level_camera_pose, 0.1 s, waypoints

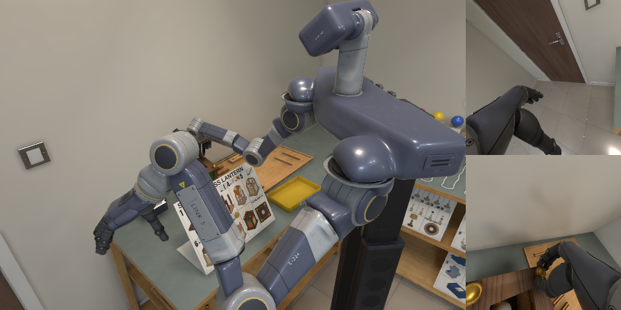R -193 751 1331, -1 100 0, 7 0 100, 18, tips 14 29 124, 24 61 125, 6 62 125, -10 43 56, -22 42 50. L -225 458 466, 0 100 0, 100 0 6, 96, tips 15 12 123, 21 -106 124, 4 -106 125, -13 -107 122, -28 -104 102. Base. Camera 963, -2 49 87, 100 4 0
R452688583499600500507500600018t500500500i500500500m500500500r500500500l500500500 L444615366500600500600500506096t500500500i500500500m500500500r500500500l500500500 B500500500

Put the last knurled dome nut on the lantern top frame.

R452688583500600500525500597004t502511497i499495498m500496499r500499500l501500500 L444615367
